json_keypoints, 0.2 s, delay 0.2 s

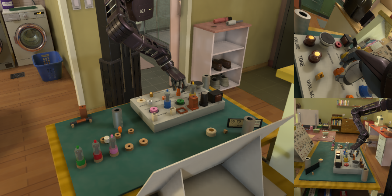R 411 -117 86, 0 0 -100, 99 13 0, 31, tips 12 18 105, 20 61 106, 6 62 105, -8 33 52, -18 32 47. Base. Camera 999 -1020 640, -58 66 -49, 76 64 -4
{"arm": {"points": [411.2, -116.8, 206.3, 386.1, -119.9, 86.3, 436.3, -113.4, 86.3], "thumb": [12.3, 18.4, 104.8], "index": [20.4, 61.3, 105.7], "middle": [5.6, 61.9, 105.2], "ring": [-8.2, 33.4, 52.4], "little": [-17.5, 32.3, 47.3]}, "base": [0.0, 0.0, 0.000]}

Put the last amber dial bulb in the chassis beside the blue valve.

{"arm": {"points": [409.4, -135.4, 266.3, 380.7, -139.9, 146.3, 438.2, -130.3, 146.3], "thumb": [12.5, 14.0, 104.5], "index": [19.4, 64.2, 105.7], "middle": [5.7, 64.5, 105.2], "ring": [-8.2, 34.4, 55.4], "little": [-17.6, 32.3, 50.3]}, "base": [0.1, 0.0, 0.000]}
